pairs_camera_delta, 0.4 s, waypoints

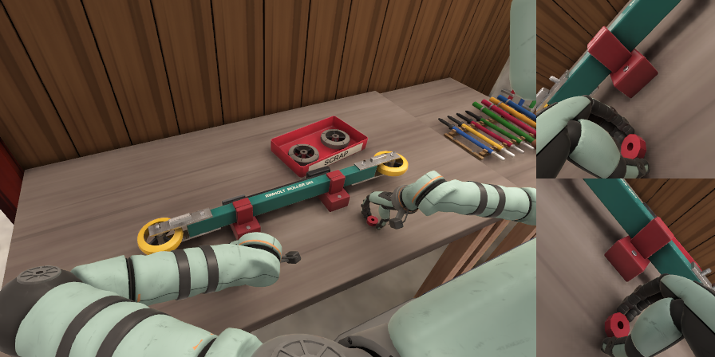R 270 107 807, -1 74 67, -48 -59 65, 30, tips 13 18 105, 17 60 106, 4 61 105. L -58 204 698, -1 74 67, 52 58 -63, 30, tips 12 -18 105, 18 -61 106, 3 -60 105. Base. Camera 636, 1 -74 -67

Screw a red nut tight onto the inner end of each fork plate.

R: position x=+0 y=+0 z=+0 grip=-22 thumb thumb_x=+0 thumb_y=+5 thumb_z=+0 index index_x=+0 index_y=-5 index_z=+0 middle middle_x=+0 middle_y=-6 middle_z=+0 | L: position x=+0 y=+0 z=+0 rotation rx=+0.1 ry=+0.4 rz=+0.4 grip=-22 thumb thumb_x=+0 thumb_y=-5 thumb_z=+0 index index_x=+0 index_y=+6 index_z=+0 middle middle_x=+0 middle_y=+6 middle_z=+1 | base forward=+0 left=+0 turn_left=+0.0
